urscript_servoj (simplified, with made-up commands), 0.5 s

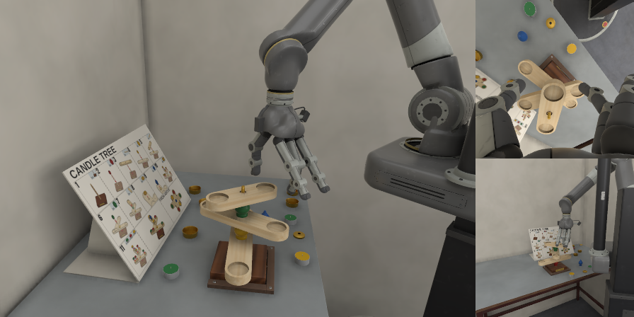R joints 1 23 65 124 -44 57 -105, 290 348 230, 0 0 -100, -99 13 0, 104, tips 0 -69 176, 30 125 157, 0 58 178, -30 124 157. Torso joints 784. Base. Camera -168 933 544, 66 -66 -34, -70 -71 3
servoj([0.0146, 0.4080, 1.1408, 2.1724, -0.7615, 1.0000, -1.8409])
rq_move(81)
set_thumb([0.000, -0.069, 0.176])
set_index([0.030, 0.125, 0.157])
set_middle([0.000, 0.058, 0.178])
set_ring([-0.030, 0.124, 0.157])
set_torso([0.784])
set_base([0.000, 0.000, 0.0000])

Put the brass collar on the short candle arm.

servoj([0.1266, 0.4168, 1.1496, 2.3296, -0.8091, 0.8440, -1.9652])
rq_move(145)
set_thumb([0.000, -0.053, 0.176])
set_middle([0.000, 0.033, 0.160])
set_ring([-0.030, 0.125, 0.157])
set_base([0.000, 0.000, 0.0002])
